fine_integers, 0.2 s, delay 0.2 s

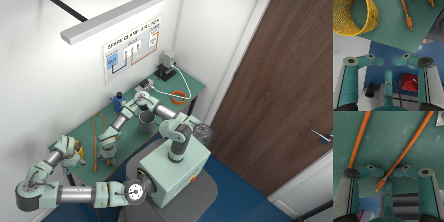R 390 101 799, 0 0 -100, -53 -85 0, 24, tips 0 -20 132, 18 10 132, -18 10 132. L 417 302 918, 0 -1 -100, -59 -81 0, 26, tips 0 21 133, 18 -10 133, -18 -10 133. Base. Camera -221 471 2188, 37 -51 -78, -68 -72 14
39015,10109,79913,30203,-8623,29,2439,0,-1992,13231,1761,1004,13224,-1755,1037,13228,41677,30232,91776,29838,-9683,36,2589,0,2116,13273,1816,-1032,13264,-1804,-1033,13290,0,0,0

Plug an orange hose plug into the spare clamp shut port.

39053,10079,79812,30187,-8633,35,1087,0,-1384,13219,1097,666,13213,-1085,650,13212,41691,30237,91761,29834,-9686,30,2621,0,2121,13273,1830,-1028,13272,-1810,-1041,13296,-6,14,3
